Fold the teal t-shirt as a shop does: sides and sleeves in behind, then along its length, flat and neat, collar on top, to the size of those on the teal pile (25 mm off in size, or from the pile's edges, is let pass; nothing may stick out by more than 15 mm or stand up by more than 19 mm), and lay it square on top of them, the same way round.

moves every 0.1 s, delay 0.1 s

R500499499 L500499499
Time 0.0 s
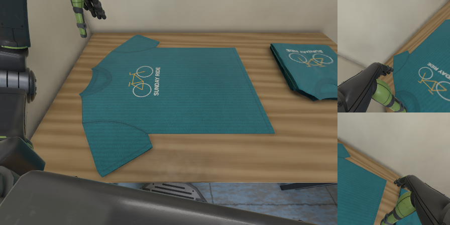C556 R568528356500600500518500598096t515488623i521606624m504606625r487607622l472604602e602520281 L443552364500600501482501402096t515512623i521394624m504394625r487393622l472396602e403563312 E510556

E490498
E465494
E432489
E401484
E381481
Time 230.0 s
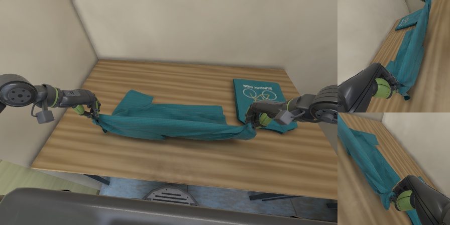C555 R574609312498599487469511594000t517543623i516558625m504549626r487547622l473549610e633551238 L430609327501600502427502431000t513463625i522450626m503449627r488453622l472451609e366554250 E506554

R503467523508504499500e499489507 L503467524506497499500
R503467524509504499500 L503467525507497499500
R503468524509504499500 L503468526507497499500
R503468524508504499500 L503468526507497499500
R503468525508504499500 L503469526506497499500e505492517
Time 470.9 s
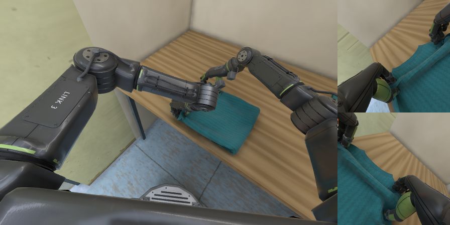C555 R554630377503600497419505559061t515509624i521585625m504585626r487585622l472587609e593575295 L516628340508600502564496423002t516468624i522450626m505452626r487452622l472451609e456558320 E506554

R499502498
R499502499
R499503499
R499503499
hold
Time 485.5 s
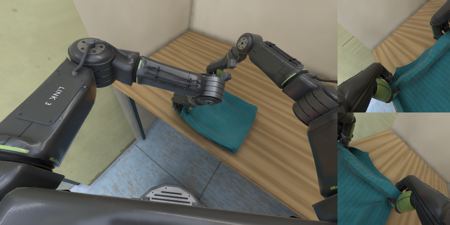C555 R556620376513599490420517558002t516540623i521557625m504557626r487551622l472551609e591568298 L518618339508600502564496423002t516468624i522450626m505452626r487452622l472451609e457553320 E506554

R501491497 L501490498
R500494498 L500493498
hold
R499498499
hold
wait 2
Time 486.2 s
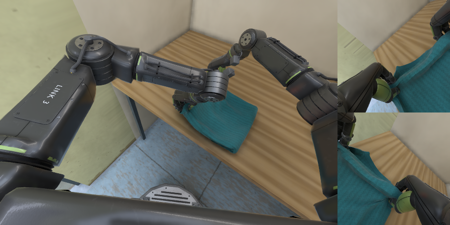C555 R556617375513599490420517558002t516540623i521557625m504557626r487551622l472551609e593567297 L518615338508600502564496423002t516468624i522450626m505452626r487452622l472451609e457551320 E506554

R499497499 L499498499
R499493499e498494502 L499493499e501492500
R499485499e498486502 L499485499e501484500
R499477499e498479501 L499477499e501479500
R499472498e498476501 L499473499e500476500
R499472498e498475502 L498472499e500476500
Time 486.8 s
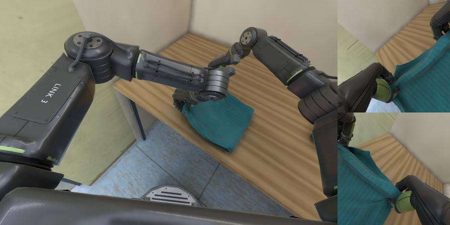C555 R556615375513599490420517558002t516540623i521557625m504557626r487551622l472551609e593566297 L519614338508600502564496423002t516468624i522450626m505452626r487452622l472451609e457549320 E506554

R499473499e498476502 L498474499e500477500
R498478499e497480502 L499479499e501480500
R499481498e497481501 L499480499e501482500
R499481498e497480501 L499481499e501481500
R499485499e497483501 L499485499e501484500
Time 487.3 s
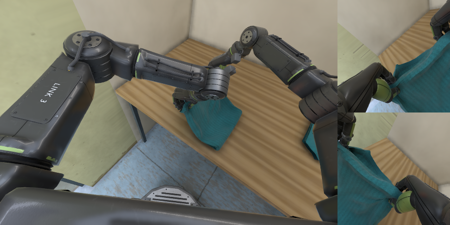C555 R556615375513599490420517558002t516540623i521557625m504557626r487551622l472551609e593567297 L518613338508600502564496423002t516468624i522450626m505452626r487452622l472451609e457550320 E506554

R498493499
hold
hold
hold
hold
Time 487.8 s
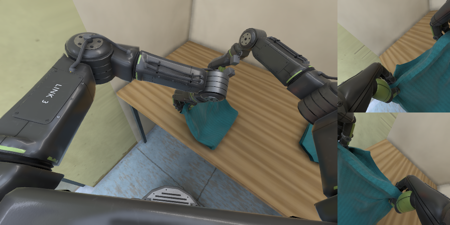C555 R556617375513599490420517558002t516540623i521557625m504557626r487551622l472551609e593566297 L518615338508600502564496423002t516468624i522450626m505452626r487452622l472451609e457550320 E506554

hold
R500496498 L499496499
R502494497501501501500 L500494498501501501500
R503491496501501503500 L502491496
R505489495502501504500 L504489495502501502500
R505485494503501506500 L504486495502502502500t505455476
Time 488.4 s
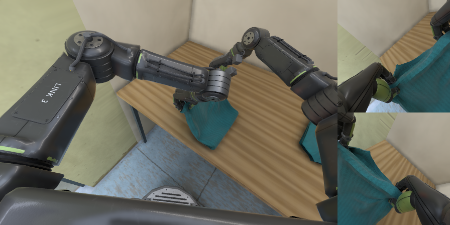C555 R557614374511599491420514559002t516540623i521557625m504557626r487551622l472551609e596566295 L519612337507600503563498422002t516468624i522450626m505452626r487452622l472451609e459548319 E506554

R506483493503501507500 L504483495502503503500e505497499
R507482493503501507500 L505481495503503503500e506501499
R506481493503502507500 L504480495503503503500
R506481494504502508500 L503480495503503503500
R506479494504501508500 L502479496504503503500
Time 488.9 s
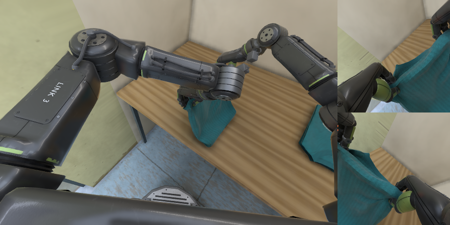C555 R560607372499600497421501561002t516540623i521557626m504557626r487551622l472551609e603566290 L522605336502600507559504419002t516467624i522450626m505452626r487452622l472451609e461547319 E506554

R505480494503502507500 L501480497504503503500
R503480495503503506500 L500479499504502503500e504481496
R502480495504503505500 L499479499504502503500e505479495
R503480495504503504500 L499479499504503503500
R503481495503503504500 L499479499505503503500
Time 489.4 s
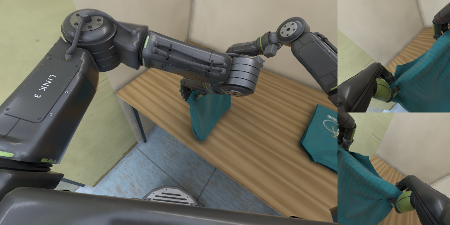C555 R563595370486599505425486564002t516540623i521557626m504557626r487551622l472551609e610566283 L522592335497599515554514417002t516467624i522449626m505451626r487452622l472451609e464536316 E506554

R502481496503503504500 L498479499505502503500
R501481496503503504500 L498479500504502503500
R501480496503503504500 L498479500504503502500
R501482496503503504500 L497480500505503502500
R500484497503502503500e505495495 L497483500504502502500
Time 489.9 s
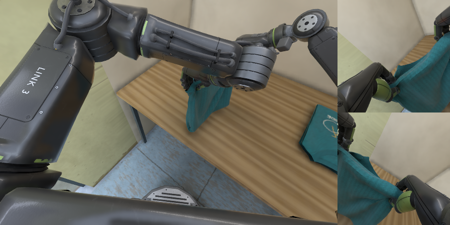C555 R564585368479597512430477567002t516541623i521557626m504557626r487551622l472551609e614565279 L522581336493597524548524416002t516467624i522449626m505451626r487452622l472451609e464529315 E506554

R499488498502502502500 L497487500503501502500
R499491498502501501500 L497491500
R499495498501501501500 L498495500
R499498499
R499499499500500500500
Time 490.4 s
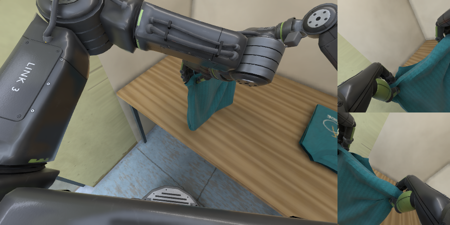C555 R564581368477596516432472568001t516541623i521557626m504557626r487551622l472551609e616563277 L521576337491596527546528416002t516467624i522449626m505451626r487452622l472451609e464527314 E506554

hold
hold
hold
hold
hold
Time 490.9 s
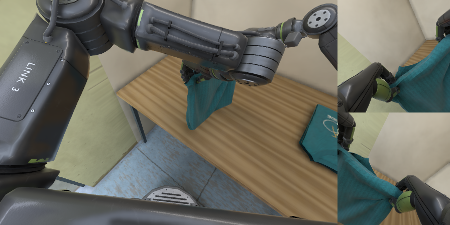C555 R565581368476596516432472568001t516541623i521557626m504557626r487551622l472551609e616563277 L521577337491596527547528416002t516467624i522449626m505451626r487452622l472451609e464527314 E506554

hold
hold
hold
hold
hold
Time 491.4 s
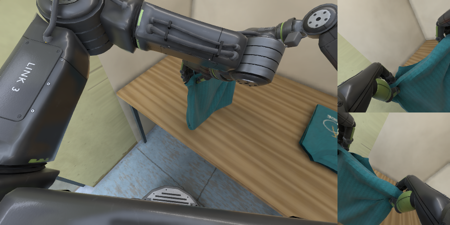C555 R565581368476596516432472568001t516541623i521557626m504557626r487551622l472551609e616563277 L521577337491596527547528416002t516467624i522449626m505451626r487452622l472451609e464527314 E506554

hold
R498497499501501500500 L498497500501501500500
R498496498501502501500 L496496500502502500500
R498495498501503501500 L494495501502503500500
R498494498502504501500 L494493503502504501500e493493499
R498493497502505501500 L493492504502505501500e491487497
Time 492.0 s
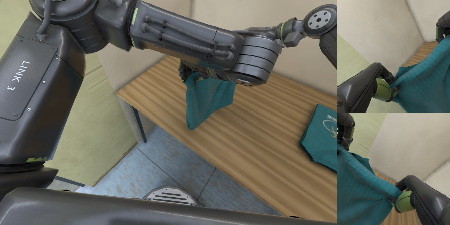C555 R564580368476595519436470570001t516541623i521557626m504557626r487551622l472551609e617563276 L520575338491595530542531415002t517467624i522449626m505451626r487452622l472451609e461525314 E506554

R498493496503506502500 L491491505503505501500e489486497
R497492496503507502500 L490490506504506501500e486483495
R497491496504508502500 L489489508504508501500e485479492
R495490495504508503500 L487489509505509501500e481479492
R495489494504509503500 L485488510505509501500e479485494
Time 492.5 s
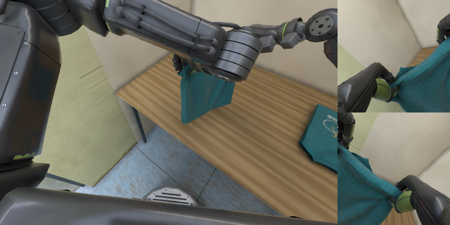C555 R563576367475593528447463576001t516541623i521557626m504558626r487551622l472551609e620562271 L515570343494592538531538413002t517466624i522449626m505451626r487452622l472451609e453515311 E506554

R494491494505510503500 L485488510505509502500
R494491495505510503500 L486489511505509502500
R494492494504509503500 L486491511505510501500
R494493494504510503500m501484492 L486492511505510501500t504457476
R492494494504510503500 L485492512505510501500
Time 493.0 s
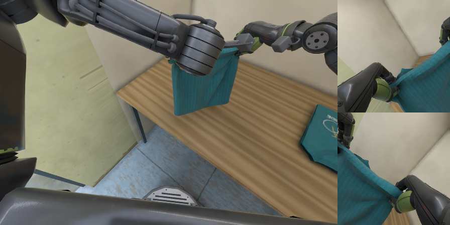C555 R561572365476589539462455581001t516541623i521557626m504558627r487551622l472551609e622562267 L509565349499589546515546412002t517466624i522449626m505451626r487453622l472451609e442512310 E506554

R491495493504511502500 L485492512505510500500e469506499
R491495493504511501500 L485493513504511500500e467509499
R490495494504511501500 L485494513504511500500
R489495494504511501500 L485494513504510499500
R489496494504511501500 L486495513504510499500
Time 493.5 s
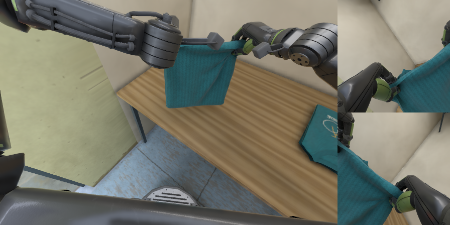C555 R556570362484585550482447583001t515541622i522557626m505558627r487551622l472551609e622564267 L501562358509584553496554416001t518466624i522448626m505451626r487453621l472451609e422516308 E506554

R489496494504510501500t506537478 L488496512504509500500
R490497494503508501500 L489497511503508500500
R491497495502507500500 L491497510502507499500
R492497496502506500500r500498499 L492497508502506499500
R493498496502505500500 L492498506502505500500
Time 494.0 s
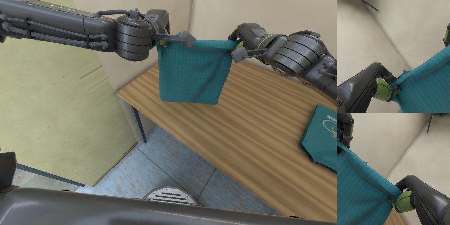C555 R552568360491582557495442582001t515541622i522557626m505558627r487550622l472551609e619567272 L497560364517581556485558420001t518466624i522448626m505451626r487453621l472451609e410520305 E506554

R494499496502505501500 L493498505502504500500
R495499496 L495498504502503499500
R497499497501502500500 L497498502501502500500
R498498498 L498498501500501500500
R499499499500501500500
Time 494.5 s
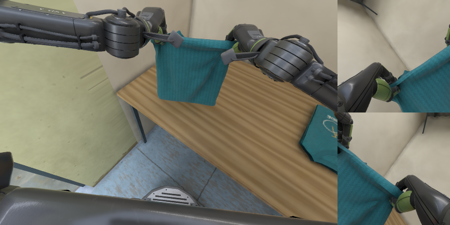C555 R550568359494580559500441580001t515541622i522558626m505558627r487550622l472551609e617569275 L495560367520580556481560422001t518466624i522448626m505451626r487453621l472451609e407522304 E506554

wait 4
L500499498
hold
L500498498
hold
hold
hold
L500499499
hold
B501496496
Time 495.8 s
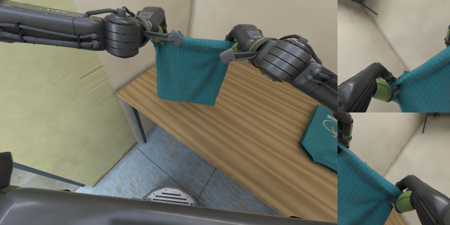C555 R550568359494580559500441581001t515541622i522558626m505558627r487550622l472551609e617569275 L495560367521580556481560422001t518466624i522448626m505451626r487453621l472451609e407522304 E506554

B504488488
B506479480
B508471472
R507500499 B510464464
B511457458
